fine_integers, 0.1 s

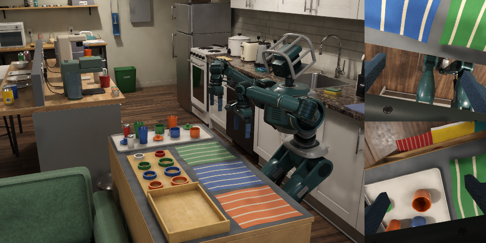R 393 -140 183, 0 0 -100, 0 100 0, 110. L 398 212 157, 0 0 -100, 0 -100 0, 110. Base. Camera 1160 1809 811, -27 -91 -32, -96 29 -2
39252,-13953,18271,0,-31414,1,11000,39756,21172,15660,31413,18,5,11000,0,0,0

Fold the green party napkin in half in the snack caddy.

39244,-13959,18273,-4,-31418,-3,11000,39753,21166,15663,31416,17,14,11000,1356,2228,-2
